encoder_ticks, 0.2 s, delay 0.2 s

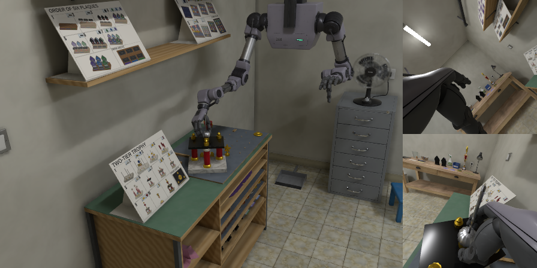R joints 22 8 68 23 -48 10, 631 -288 206, 13 37 -92, 98 -21 5, 51, tips 15 14 124, 23 80 125, 5 80 126, -11 40 64, -27 38 58. L joints -30 12 136 0 -20 0, 420 286 427, 76 4 -65, -65 20 -73, 96, tips 15 12 123, 26 -105 124, 5 -106 125, -16 -106 122, -40 -102 103. Torso joints 681. Base. Camera 2275 594 975, -81 -45 -38, -47 88 -4
2299,2139,2824,2312,1506,2165,51,15,14,124,23,80,125,5,80,126,-11,40,64,-27,38,58,1707,2184,3596,2048,1818,2048,96,15,12,123,26,-105,124,5,-106,125,-16,-106,122,-40,-102,103,681,0,0,2048

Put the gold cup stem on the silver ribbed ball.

2291,2146,2920,2293,1423,2207,51,15,14,124,23,80,125,5,80,126,-11,40,65,-27,38,59,1707,2184,3596,2048,1818,2048,96,15,12,123,26,-105,124,5,-106,125,-16,-106,122,-40,-102,103,681,0,0,2048
